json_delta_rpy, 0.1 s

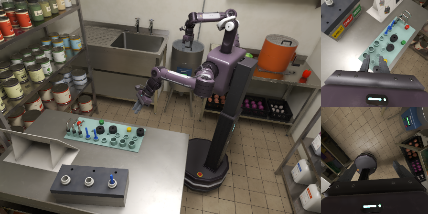R 484 -241 354, 0 0 -100, 0 -100 0, 110. L 301 606 267, 26 52 -82, 89 -45 0, 26. Base. Camera -402 1319 1109, 45 -63 -63, -78 -62 6

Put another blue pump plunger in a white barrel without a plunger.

{"base": {"forward": 19.3, "left": 6.4, "turn_left": 0.6}}
